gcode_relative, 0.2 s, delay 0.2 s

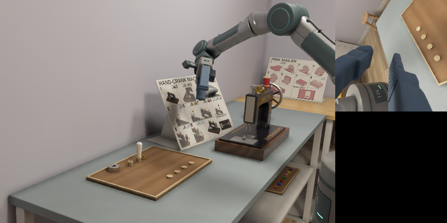R 555 -231 252, 0 84 -55, 17 -54 -82, 30. Base. Camera 522 1192 521, 10 -97 -23, -99 -12 5

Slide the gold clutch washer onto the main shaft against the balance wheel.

G91 G1 X-0.1 Y-1.0 Z-0.2
M100 (base) 1.3 3.5 0.0
